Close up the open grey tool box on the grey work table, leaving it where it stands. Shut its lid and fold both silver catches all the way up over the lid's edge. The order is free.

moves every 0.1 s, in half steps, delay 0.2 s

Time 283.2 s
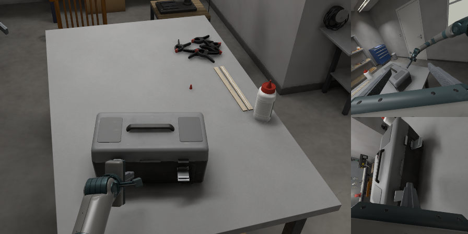C541 R474749460521562575503577436000e445699326 L360659513577530444438512422128e258702526

R614548489500506493500e510514537
R613544493500506493500e510520547
R607532508501506496500
R600518523
R581492529
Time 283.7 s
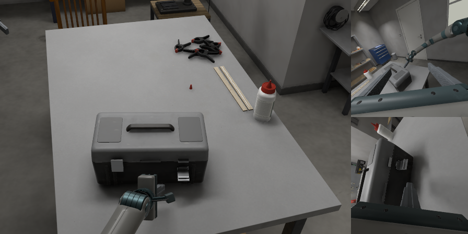C541 R500761458526561575504576436000e447699332 L360659513577530443438512422128e258702526

R563470526
R535446513
R513430502
R501422506
R498426520
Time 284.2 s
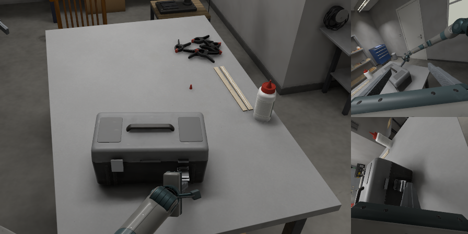C541 R518759463528561574503576436000e451701343 L361659514577530443438512422128e258702526

R496440536
R496454544
R495472538
R495484524
R497482490
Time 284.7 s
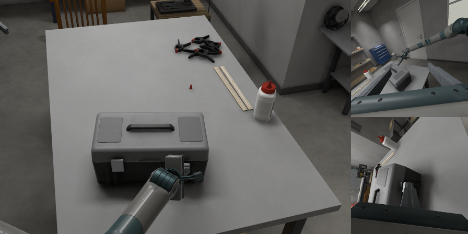C541 R518746468528561574503576436000e453698346 L360659513577530444438512422128e257702526

R499474457
R500462431
R499460426
R499472447
R499484474
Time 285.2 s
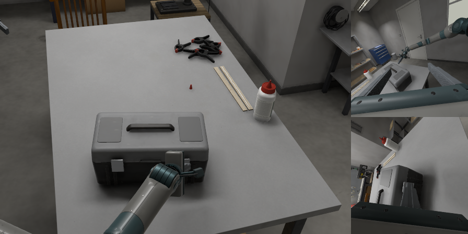C541 R518742465528561574503576436000e453694342 L361659513577530443438512422128e258702526

hold
hold
hold
R488472489488500499540
R481444479478500499540
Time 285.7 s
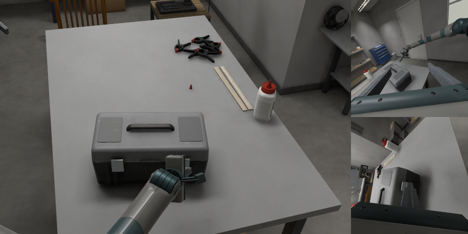C541 R518738459528561574503576436000e454688337 L360659514577530443438512422128e257702526

R475416472468500497540
R472410467464500499540
R472404467461500499540
R473404466461500499540
R475414470464500499533
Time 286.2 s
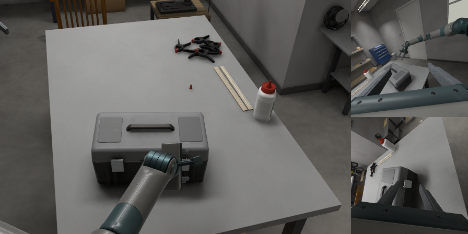C541 R515727455529572564504565424081e456679336 L360659513577530443438512422128e257702526

R479428475470500498500
R484454484480500500500
hold
R495492496
hold
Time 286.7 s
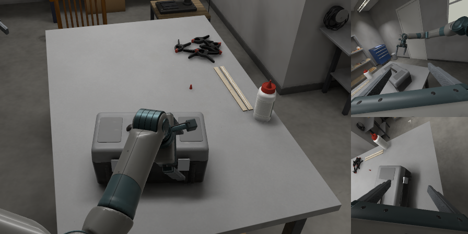C541 R511710449530585544505545411128e459675343 L360659513577530443438512422128e258702526

hold
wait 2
R494498501
hold
R494498501
hold
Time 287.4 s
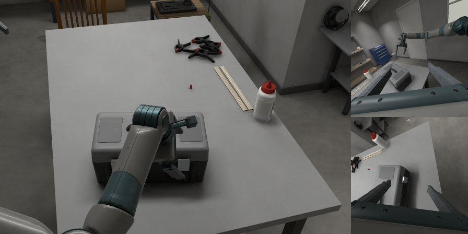C541 R510710449529585543504544410128e459675343 L360659513577530443438512422128e257702526

hold
hold
hold
hold
hold
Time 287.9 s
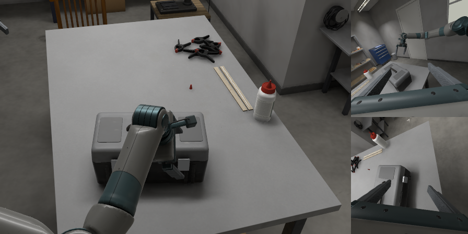C541 R510710449529585543504544410128e459675344 L360659513577530443438512422128e258702526

hold
hold
hold
hold
hold
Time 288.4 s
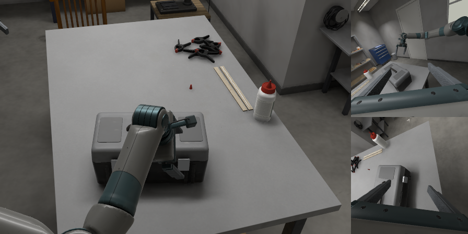C541 R510710449529585543504544410128e459675344 L360659513577530443438512422128e258702526

done
